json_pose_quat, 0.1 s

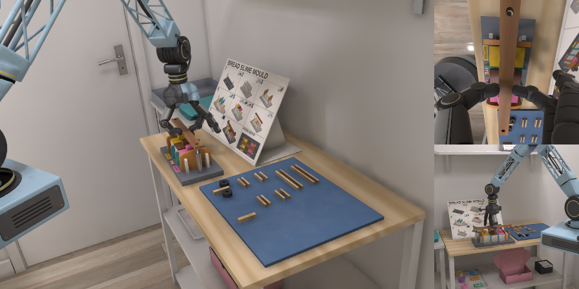R 703 -1 115, 0 0 -100, 83 -55 0, 22, tips 0 -25 157, 30 100 173, 0 20 160, -30 101 174. Camera -215 -858 633, 71 57 -42, 58 -81 -11
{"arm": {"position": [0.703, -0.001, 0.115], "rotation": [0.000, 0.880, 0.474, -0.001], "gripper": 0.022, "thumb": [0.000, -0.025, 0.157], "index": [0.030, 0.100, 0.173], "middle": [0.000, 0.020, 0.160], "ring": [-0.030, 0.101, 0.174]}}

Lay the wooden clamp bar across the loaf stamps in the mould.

{"arm": {"position": [0.703, -0.001, 0.106], "gripper": 0.007, "thumb": [0.000, -0.022, 0.156], "middle": [0.000, 0.016, 0.158]}}
